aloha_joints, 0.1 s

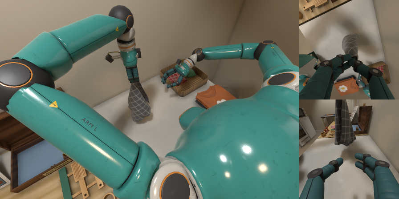R joints 60 68 -60 102 144 -44 11, 448 -89 961, 0 91 -41, 100 0 0, 28, tips 0 -23 146, 12 22 147, -12 22 146. L joints 132 58 -96 101 -56 84 40, 419 105 1134, 0 0 -100, 91 -41 0, 0, tips 0 7 145, 12 -3 146, -12 -3 147. Torso joints 474. Base. Camera 1 254 1545, 55 -27 -79, -53 -85 -8
[2.296, 1.019, -1.677, 1.767, -0.979, 1.474, 0.699, 0.00, 0.000, 0.007, 0.145, 0.012, -0.003, 0.146, -0.012, -0.003, 0.147, 1.051, 1.191, -1.052, 1.779, 2.507, -0.761, 0.189, 0.22, 0.000, -0.023, 0.146, 0.012, 0.022, 0.147, -0.012, 0.022, 0.146, 0.474, 0.000, 0.000, 0.000]

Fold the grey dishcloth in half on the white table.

[2.296, 1.019, -1.677, 1.767, -0.979, 1.474, 0.699, 0.00, 0.000, -0.007, 0.138, 0.012, 0.007, 0.141, -0.012, 0.010, 0.141, 1.051, 1.191, -1.052, 1.779, 2.507, -0.762, 0.189, 0.22, 0.000, -0.023, 0.146, 0.012, 0.022, 0.147, -0.012, 0.022, 0.146, 0.474, 0.000, 0.000, 0.000]
